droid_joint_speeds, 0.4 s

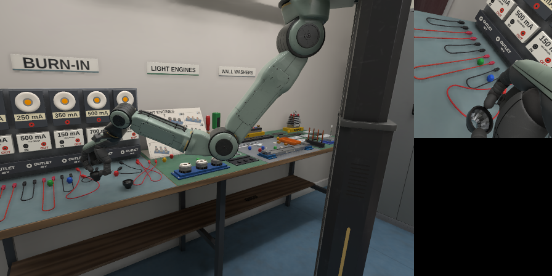R joints -29 29 83 -18 -77 27, 701 295 890, 4 0 -100, 100 1 4, 21, tips 23 28 129, 23 83 131, 8 54 76, -13 51 67. Torso joints 645. Base. Camera -24 826 1233, 44 -86 -24, -89 -46 2

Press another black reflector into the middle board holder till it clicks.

[0.25, -0.39, 0.74, 0.16, -0.28, -0.32, 0.95, 0.000, 0.000, 0.000, 0.000, 0.000, 0.000, 0.000, 0.000, 0.000, 0.000, 0.000, 0.000, 0.000, 0.000, 0.000, 0.000]
